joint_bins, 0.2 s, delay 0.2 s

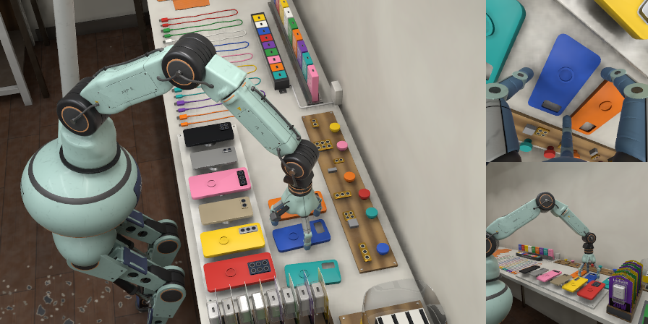R joints 31 43 84 6 46 -130, 467 -304 27, -1 0 -100, -7 100 0, 115, tips 0 -65 147, 57 33 146, -57 33 147. Torso joints 243. Base. Camera 210 -1424 1458, 8 69 -72, 98 -17 -6

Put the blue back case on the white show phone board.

128 129 128 128 127 128 156 128 130 128 124 125 128 132 126 128 128 128 128 128
